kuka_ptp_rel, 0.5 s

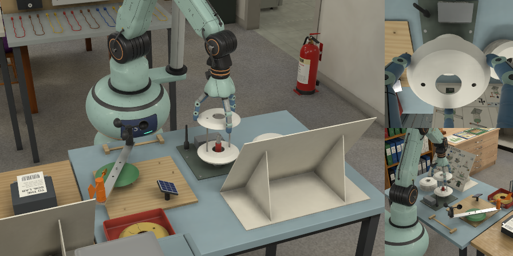R joints -22 16 108 -5 49 -35, 409 170 181, 0 0 -100, 50 87 0, 131, tips 0 -74 147, 63 36 147, -64 37 147. Torso joints 260. Base. Camera 1753 -447 979, -81 32 -49, 37 93 0

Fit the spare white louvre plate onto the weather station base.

PTP_REL {A1 0.15, A2 2.00, A3 1.11, A4 -0.21, A5 -3.10, A6 0.19}
GRIP(115.9)
